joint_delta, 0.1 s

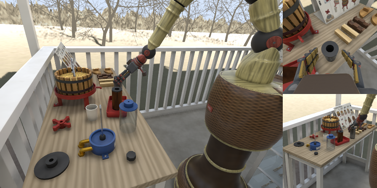R joints 16 28 42 82 0 -14 1, 744 -206 106, 63 -18 -76, -29 -96 -1, 89. Torso joints 262. Camera 609 735 492, -1 -89 -45, -100 -2 6

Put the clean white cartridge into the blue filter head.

R500533495470499501501482
